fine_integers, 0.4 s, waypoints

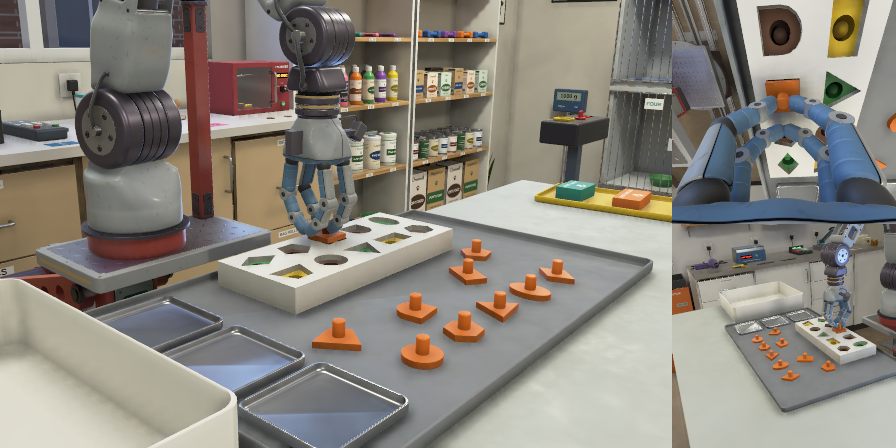R 655 68 67, 0 0 -100, 100 -3 0, 9, tips 18 -13 146, 18 12 146, -18 6 144, -18 -6 144. Base. Camera 1270 -583 318, -64 72 -27, 74 67 1
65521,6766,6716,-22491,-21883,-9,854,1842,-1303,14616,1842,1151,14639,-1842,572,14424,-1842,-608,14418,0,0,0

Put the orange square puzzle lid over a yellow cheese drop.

65521,6769,5894,-22473,-21901,-10,0,1842,-351,14239,1842,-258,14031,-1842,-195,14034,-1842,239,14027,3,12,0
